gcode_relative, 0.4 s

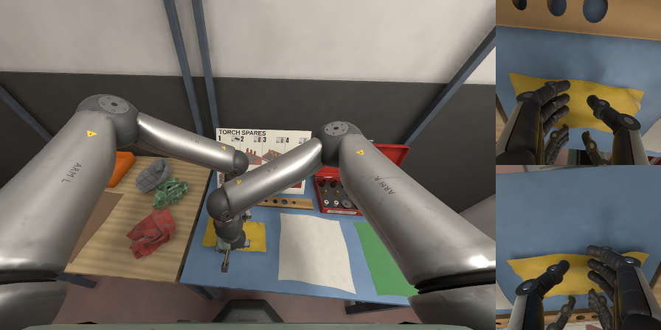R 355 54 35, 11 2 -99, 7 100 2, 27, tips 0 -23 145, 23 21 146, 0 21 147, -23 21 146. L 453 48 35, -10 4 -99, -7 -100 -3, 26, tips 0 22 145, 23 -21 147, 0 -21 147, -23 -21 147. Base. Head 0 45. Camera 137 1 672, 70 0 -71, 0 -100 0

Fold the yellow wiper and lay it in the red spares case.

T1 G91 G1 X1.0 Y0.3 Z-10.9
T2 G91 G1 X0.2 Y-0.3 Z-11.5 A0.0 B0.0 C0.0 S25.8
